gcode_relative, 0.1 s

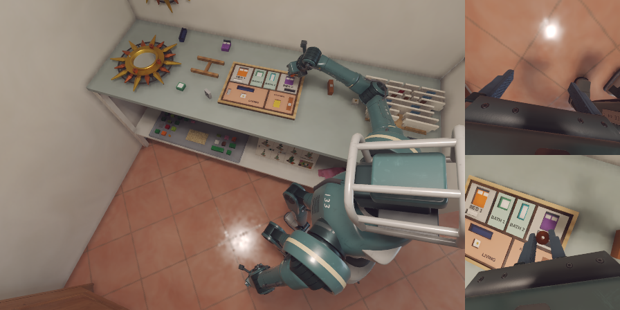R 570 -456 927, 41 -25 -88, -53 -85 -1, 25. L 95 375 295, -1 1 -100, 0 -100 -1, 110. Base. Camera 205 328 1796, 31 -27 -91, -74 -67 -5

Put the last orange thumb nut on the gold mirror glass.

T1 G91 G1 X0.0 Y0.0 Z0.0 A0.0 B0.0 C0.0 S14.9
M100 (base) 26.6 11.8 0.4
